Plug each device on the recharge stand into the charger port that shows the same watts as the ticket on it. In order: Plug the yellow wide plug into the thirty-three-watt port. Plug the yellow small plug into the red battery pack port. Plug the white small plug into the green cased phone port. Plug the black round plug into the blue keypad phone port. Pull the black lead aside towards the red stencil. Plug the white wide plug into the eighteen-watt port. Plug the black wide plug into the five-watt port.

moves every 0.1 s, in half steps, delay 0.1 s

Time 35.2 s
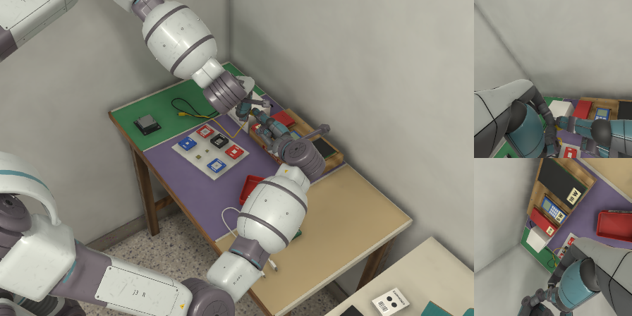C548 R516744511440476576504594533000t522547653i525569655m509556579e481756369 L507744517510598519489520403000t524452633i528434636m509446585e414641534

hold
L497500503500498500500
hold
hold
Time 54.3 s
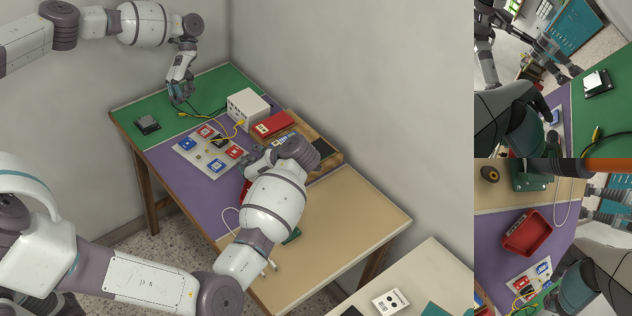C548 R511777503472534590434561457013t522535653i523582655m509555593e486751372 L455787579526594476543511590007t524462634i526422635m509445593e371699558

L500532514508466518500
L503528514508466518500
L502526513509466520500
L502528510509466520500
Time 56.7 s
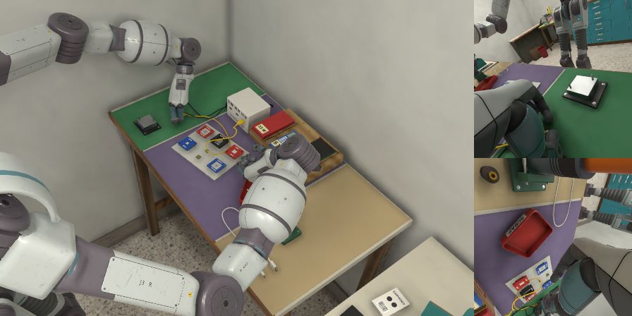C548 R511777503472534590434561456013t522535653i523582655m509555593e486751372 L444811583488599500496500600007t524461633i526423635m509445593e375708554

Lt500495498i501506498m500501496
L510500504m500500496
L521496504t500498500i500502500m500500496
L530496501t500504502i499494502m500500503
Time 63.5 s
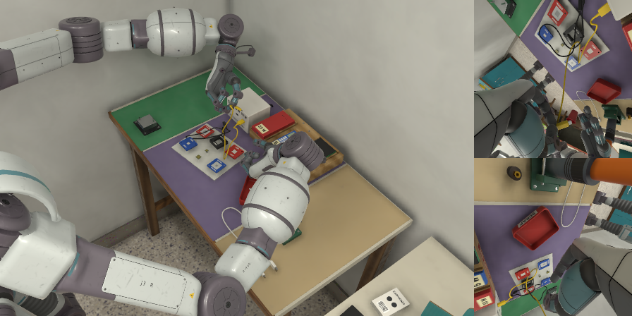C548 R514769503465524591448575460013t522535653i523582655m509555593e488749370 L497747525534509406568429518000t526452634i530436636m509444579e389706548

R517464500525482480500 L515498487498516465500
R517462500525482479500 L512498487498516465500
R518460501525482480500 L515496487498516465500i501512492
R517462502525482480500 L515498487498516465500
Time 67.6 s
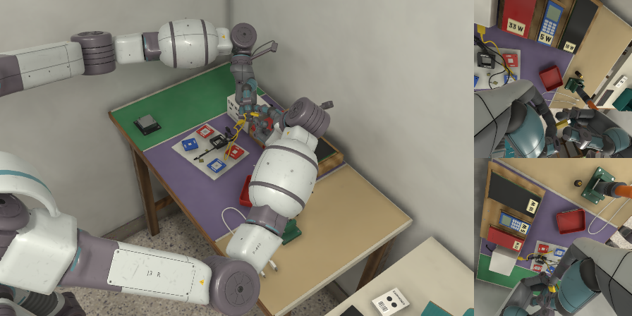C548 R516743510447514584490597477008t521538653i523578655m509555593e494740375 L507745514497495400499400505000t525452634i528436636m509444579e398711541

Rt500506500i501493500
Rt500506500
Rt500506500i501493500
Rt500505500i501493500
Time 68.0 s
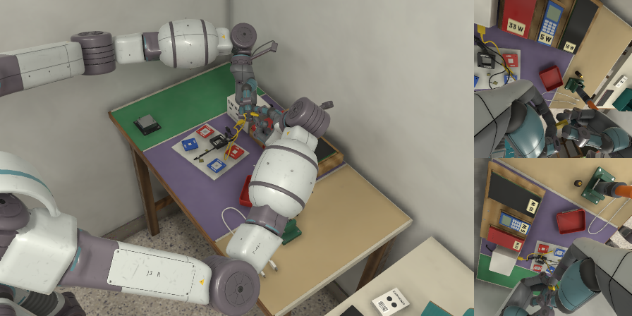C548 R516744510447514584490597477000t521543654i524572655m509555593e494740375 L507745514497495400499400505000t525452634i528436636m509444579e398711541

Rt500505500 Lt501491495i502509495
Rt500504499i501494498 Lt500494497i501506497
Rt501511496i502488495m500500497
Rt502518493i503482492m500499496
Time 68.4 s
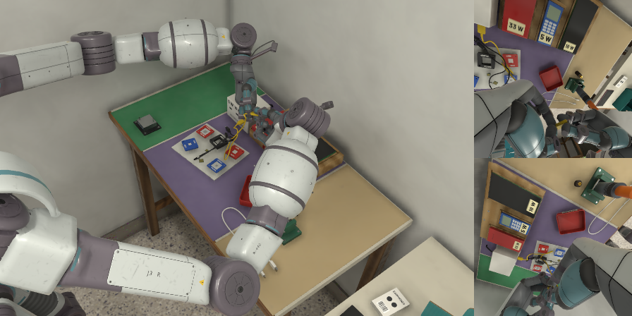C548 R516744510447514584490597477000t521545654i525569656m509555593e494740375 L507745514497495400499400505000t525452634i528435636m509444579e397711541

Rt502519493i503480492m500500496
Rm500500496
Rm500500496
Rt503518493m500500496
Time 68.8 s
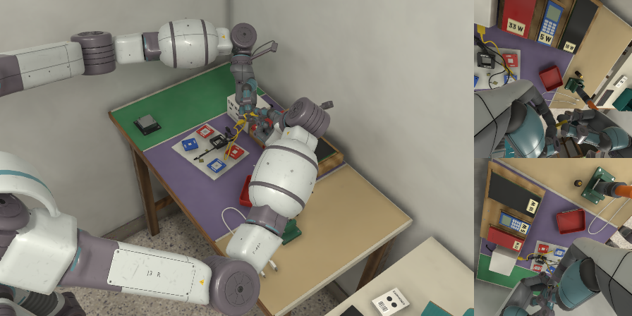C548 R516744510447514584490597477000t521547653i524568655m509554588e494740375 L507745514497495400499400505000t525452634i528435636m509444579e398711541

Rm500500496
hold
Rt504518494m500500496 L500500500503500500500t500494497i501505497
L500498500514504500500t500495497i501504497
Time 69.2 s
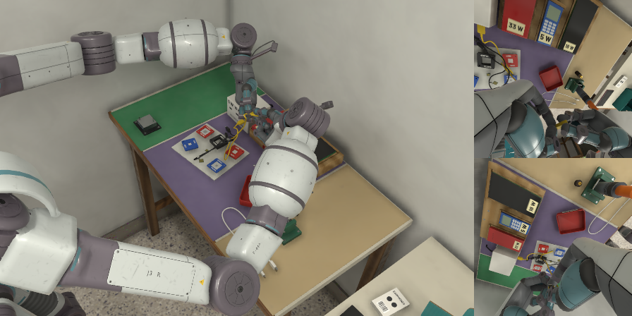C548 R516744510447514584490597477000t520547653i524568655m509554583e494740375 L507745514497495400499400505000t525452634i528435636m509444579e398711541

L500496500527506498500t500497498i501503498m500500501
Rm500501498 L500494500532506498500m500501503e496458518
L500496500534506499500m500501504
L499496499534506499500m500501504
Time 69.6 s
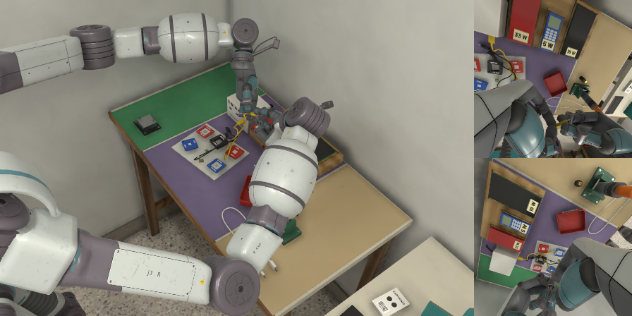C548 R516743510447514584490597477000t521547653i524568655m509555579e494740375 L507745514493510401498401490000t525453634i528435636m509444580e397706544

L500496497535506498500m500500503
L501496499535506498500m500500502
L500496497537504499500
L500496497535502500500
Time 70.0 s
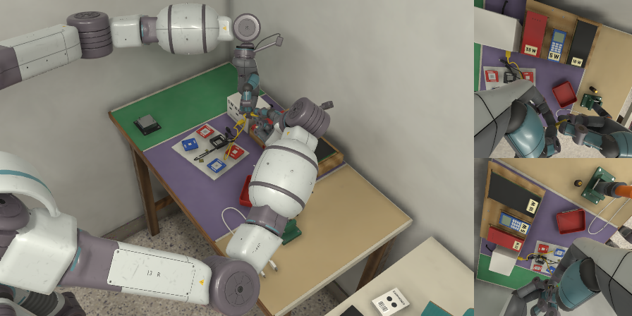C548 R516744510447514584490597477000t520547653i524568655m509556578e494740375 L507745514489535407496406466000t525453633i528435636m509445584e397699546

L500496497535502500500
L500496497535504500500
L498496496534502499500m500500501
L498496496532502495500
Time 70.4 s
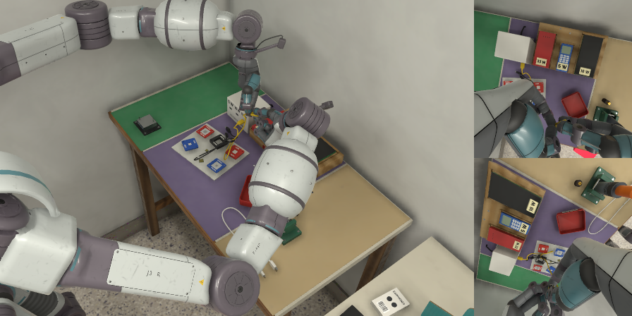C548 R516744510447514584490597477000t520547653i524568655m509556578e494740375 L507746515488557419495418443000t525452633i528435636m509445585e397691548

L497498497532502492500
L497496497532500489500
L499498499532500489500
L500498497532500489500
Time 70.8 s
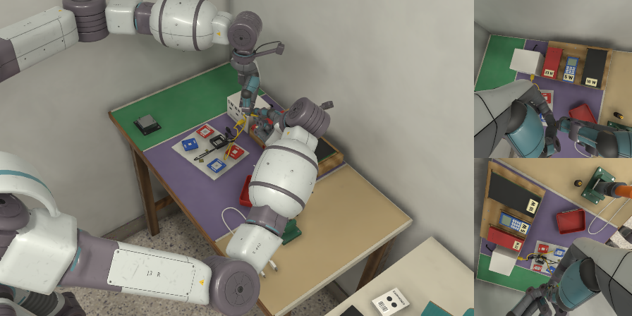C548 R516744510447514584490597477000t520547653i524568655m509556578e494740375 L507746515491575435491434425000t525452633i528434636m509445585e396686550

L500498494529502489500
L500498497518502492500
hold
Rt506518494
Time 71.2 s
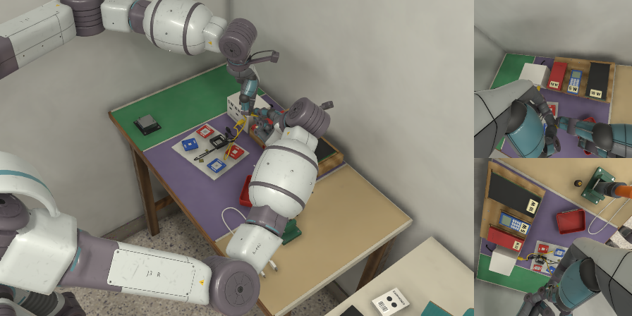C548 R516743510447514584490597477000t520547653i524568655m509556578e494740375 L507746515496587451486451414000t525452633i528434636m509445585e395682551

hold
hold
hold
Lt500496499i501505497m500500499
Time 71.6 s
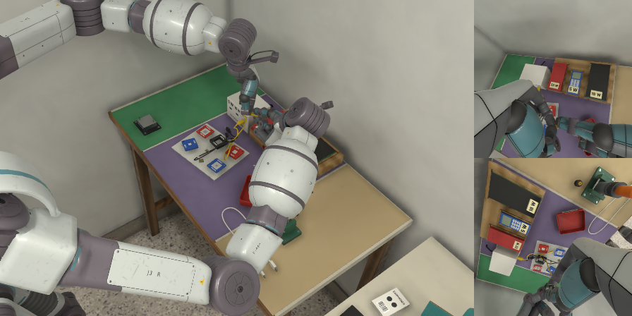C548 R516744510447514584490597477000t521547653i524568655m509556578e494740375 L507746515496587451486451414000t525452633i528434636m509445585e395682551

Lt500494498i501507496m500500497
Lm500500496
Lm500500496
Lm500499497
Lm500499498
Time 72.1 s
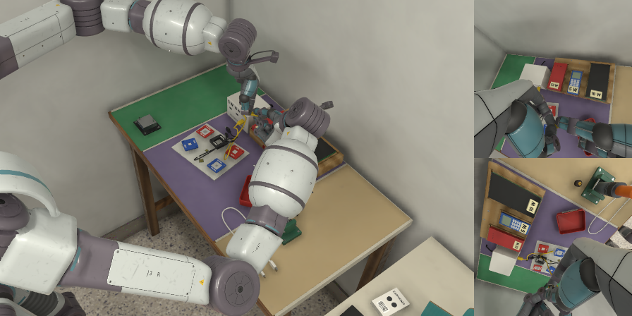C548 R516744510447514584490597477000t521547653i524568655m509556578e494740375 L507746515496587451486451414000t525451633i528435636m509445581e395682551

Rt504514496i503485495 Lm500499498
Rt502505499i501495499
Rt500499500i500500499
Ri499500500
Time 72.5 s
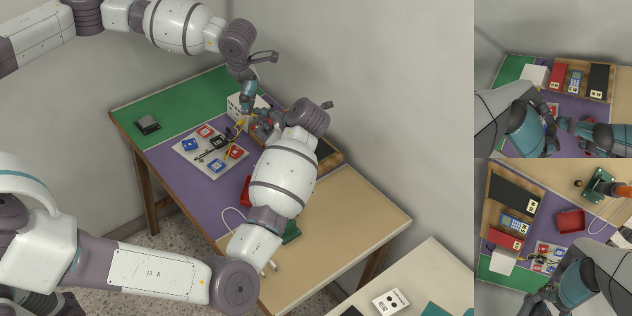C548 R516744510447514584490597477000t521547653i525569656m509555578e494740375 L507746515496587451486451414000t525451633i528435636m509444579e395682551

Rt500499500i500500499
Rt500499500i500500499
Rt501497499i500502499
Rt501493500i499507500m500499503
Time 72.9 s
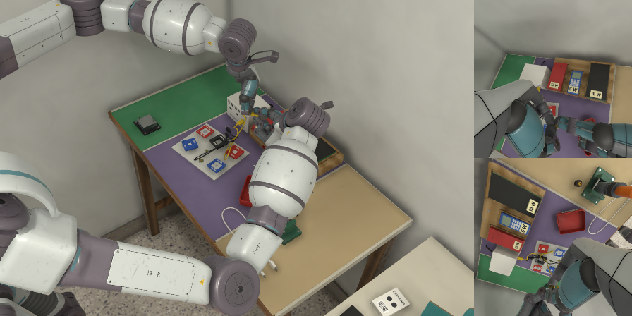C548 R516744510447514584490597477000t521545653i524571655m509555578e494740375 L507746515496587451486451414000t525451633i528435636m509444578e395682551

Rt501490500i499512499m500500505
Ri499511499m500497507
Ri499505500m500499508
Ri500500501m500501505
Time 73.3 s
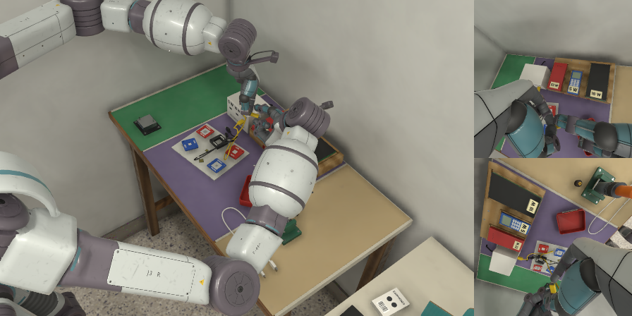C548 R516743510447514584490597477012t522535653i523583654m509553585e494740375 L507746515496587451486451414000t525451633i528435636m509444578e395682551

Rm500501505
hold
Rm500500503
Rm500500502
hold
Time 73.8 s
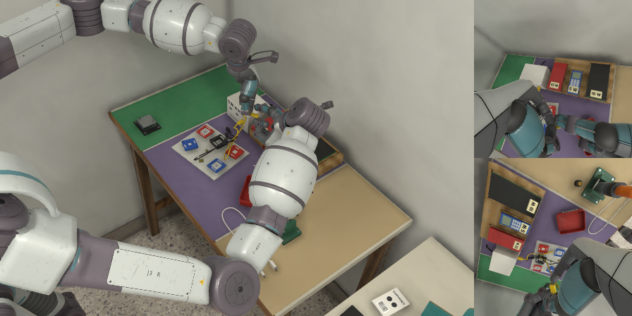C548 R516743510447514584490597477013t522535653i523582655m509554592e494740375 L507746515496587451486451414000t525451633i528435636m509444578e395682551

R501500496
R511496483
R523494464500502500500
R538496454507506504500
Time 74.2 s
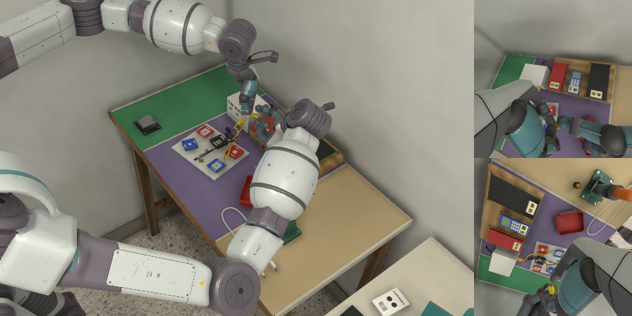C548 R518743508447514584490597477013t522535653i523582655m509554593e495739373 L507746515496587451486451414000t525451633i528435636m509444578e395683551

R545500452513512510500 L499500501500498500500
R546506461519518515500e478536460 L493502519501494501500
R542506473522522518500 L487502543501488501500
R540510480525524518500 L481504567499478501500
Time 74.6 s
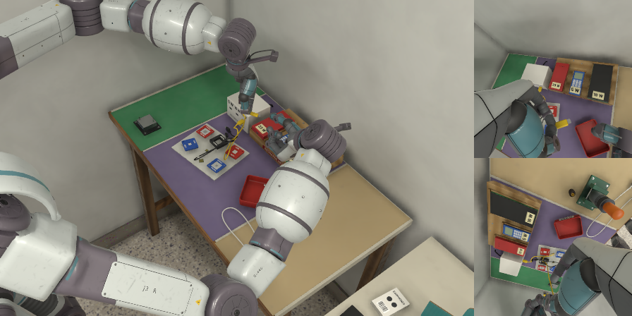C548 R527743499455502589481598488013t522535653i523582655m509554593e493743365 L506746517497588452489452413000t525451633i528435636m509444578e394682551

R542508482525526518500 L477514577499470501500
R539510482525524518500 L479538563500464500500
R540510480525524518500 L486562541500464500500
R543510480526524519500 L492576523499464501500t500494497
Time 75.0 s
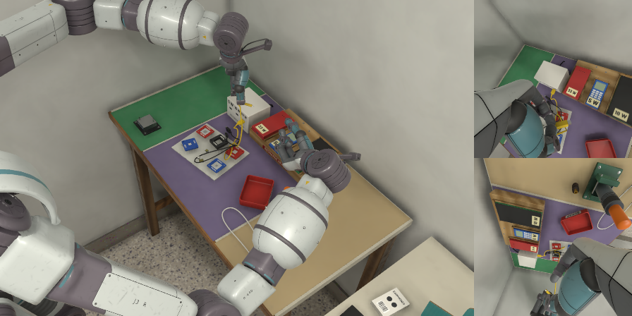C548 R536744496472481594469594510013t522535653i523582655m509554593e486751359 L502751531508587452509451413000t525451633i528435636m509444578e388684554

R543510480525526521500 L493578519500464503500t500495498
R541510483523524519500 L495578514501464501500t500494497
R538508483525524518500 L493576510501464501500t500493497i501508495
R538508483525526518500 L493576507500462500500t501492496i502510494
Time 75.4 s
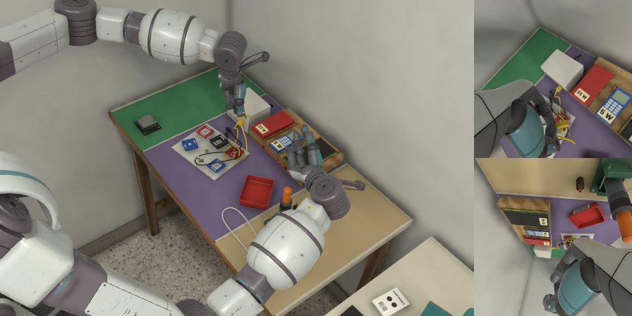C548 R547744492493463592460586532013t522535653i523582655m509554593e478759357 L501768535519587455532451419000t525450633i528435636m509444578e387692553

R538512483523526519500 L495580509500462500500t501491495
R541508483525524518500 L497584509500464500500t501490495i503512493
R541506486525524518500e454534528 L500584508500464500500t501488494i503513492
R541508486525524518500 L503584511500466500500
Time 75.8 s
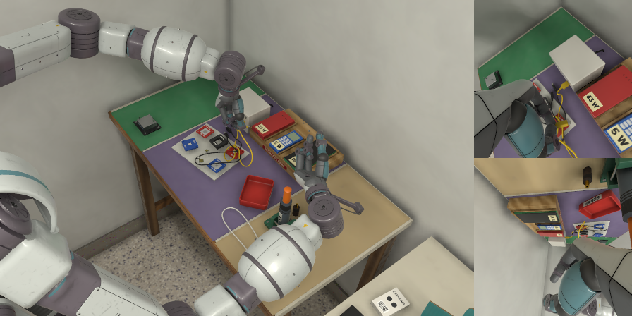C548 R556745488514448584457573553013t522535653i523582655m509554593e469766359 L501785537530587461552451431000t525450633i528435636m509444578e388701551

R536508488522522518500 L506578514500472500500
R527506489517518514500 L515558517500482500500
R518502492512514508500 L520534516
R510502495 L516514509
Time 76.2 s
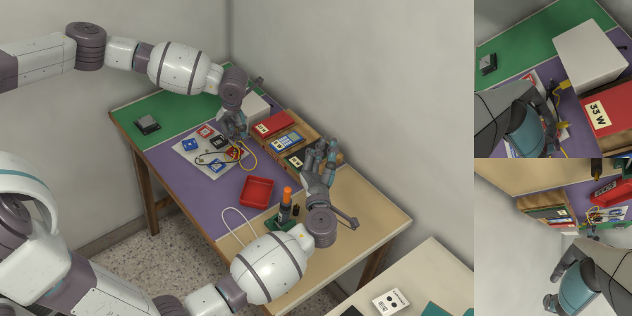C548 R564746484533439572459559569013t522535653i523582655m509554593e460772365 L504800541537587466564450441000t525451633i528435636m509444578e392710545

R501502499503502503500 L504506504501500501500t501489494i503511493
R499500501501500501500 Lt500493496i502508495
R499500501 Lt500494497i501507496
Lt500495497i501506496
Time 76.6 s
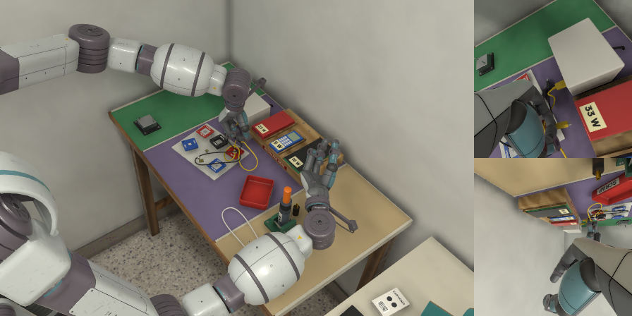C548 R564747484534438571459558570013t522535653i523582655m509554593e460773365 L505800542536587467564451441000t525451634i528435636m509444578e393710545

Lt500496498i501505497
Li501504497m500501501
Lt500497499i501504498m500501503
Lm500501504
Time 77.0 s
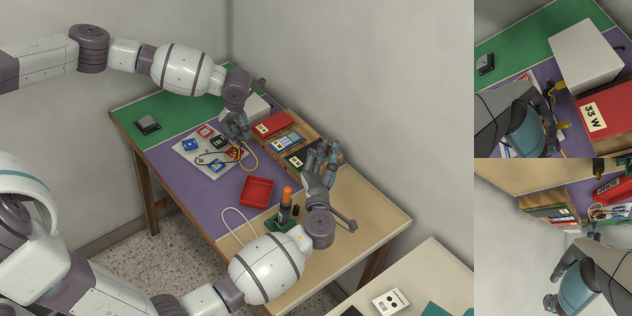C548 R564747484534438571459558570013t522535653i523582655m509554593e460773365 L505800542536587467564451441000t525452634i528435636m509444579e393710545

Li501504498m500501504
Lm500500503
Lm500500502
hold
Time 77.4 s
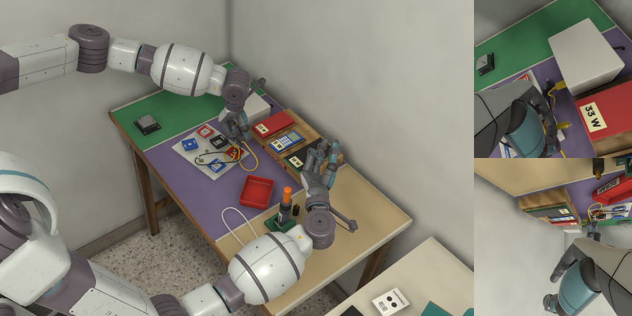C548 R564747484534438571459558570013t522535653i523582655m509554593e460773365 L505800542536587467564451441000t525452634i528435636m509445584e393710545

Lt500496498m500500501
L501500499506498497500t500494497i501506496
L504500498513496495500t500491495i501509494m500500498
L506502500515494495500m500500496
L507502501518494495500
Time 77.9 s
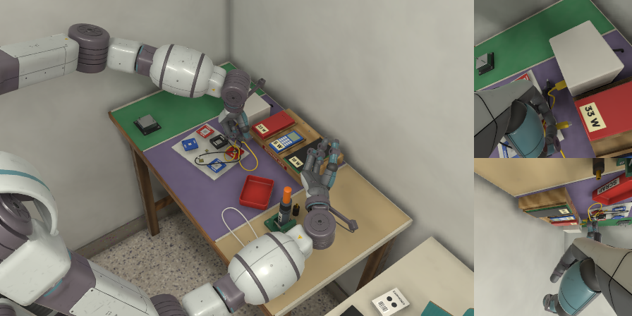C548 R564747484534438571459558570013t522535653i523582655m509554593e460773365 L505800542538588471564453440000t525452634i528435636m509445584e393710545

L507502501518494495500m500499497
L507502501517496494500m500499498
L509502503513496495500m500499498
L511502505511496497500
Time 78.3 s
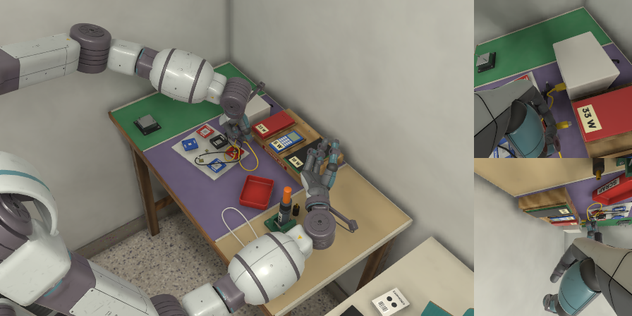C548 R564746484534438571459558570013t522535653i523582655m509554593e460773365 L507801543542589485565458436000t525451634i528435636m509444580e394710544

hold
L503500503
hold
hold
